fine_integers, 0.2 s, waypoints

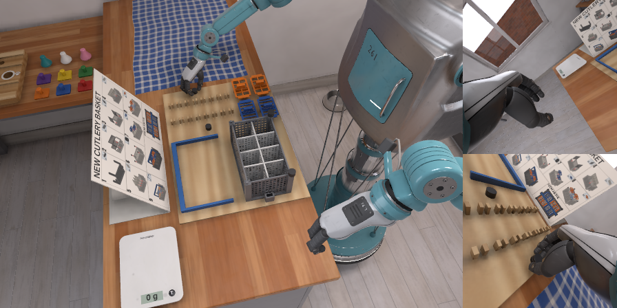R 556 -430 25, 0 0 -100, 95 30 0, 20, tips 15 30 125, 21 66 126, 4 65 126. L 480 390 393, 0 0 -100, -100 1 0, 40, tips 15 -19 124, 21 -74 125, 4 -74 125. Base. Camera 706 564 1027, -15 -54 -83, -94 34 -5
55550,-42991,2468,18537,25350,27,2030,1539,3000,12464,2139,6586,12575,416,6473,12577,47965,39034,39296,22100,-22313,42,3999,1483,-1910,12424,2103,-7388,12519,421,-7431,12535,0,0,0

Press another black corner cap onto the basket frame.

55558,-42998,2481,18539,25348,29,1018,1539,3500,12464,2140,5992,12580,416,5873,12577,47964,39036,39295,22100,-22313,42,3986,1463,-1884,12397,2100,-7410,12522,425,-7447,12493,0,-4,0
